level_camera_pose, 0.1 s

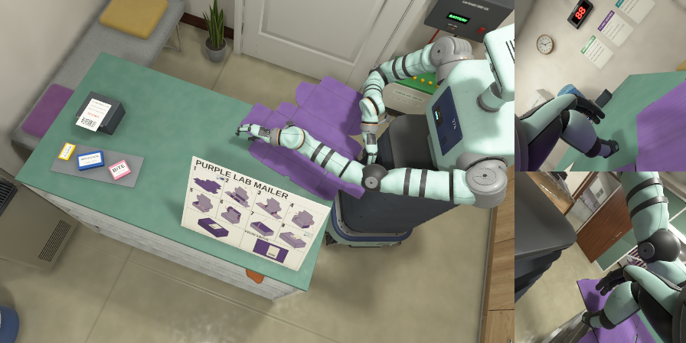R 499 1193 548, 0 96 -27, 1 -27 -96, 40, tips 13 13 104, 18 66 105, 4 65 105. L 46 1180 627, -57 81 13, 79 58 -18, 40, tips 13 -13 105, 18 -66 105, 4 -66 105. Base. Camera 2101, 7 92 38, 100 -8 0
R625798387500596473501473404040t500500500i500500500m500500500 L511795407443581513579558482040t500500500i500500500m500500500 B500500500

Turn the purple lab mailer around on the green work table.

L512795408443581514579559482041t499500500
